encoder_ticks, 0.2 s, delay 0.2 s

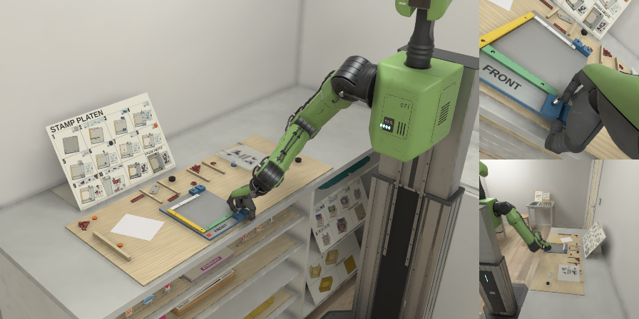R joints -28 39 118 -97 109, 252 -415 13, -1 2 -100, -3 -100 -2, 18, tips 18 24 106, 17 70 108, 7 44 63, -10 43 56. Torso joints 764. Base. Camera 1394 560 1067, -66 -57 -49, -66 75 2
1725,2489,3396,940,3283,18,18,24,106,17,70,108,7,44,63,-10,43,56,764,0,0,2048

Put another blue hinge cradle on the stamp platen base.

1718,2499,3414,930,3287,18,18,25,106,16,71,108,7,43,66,-10,42,59,764,0,0,2048
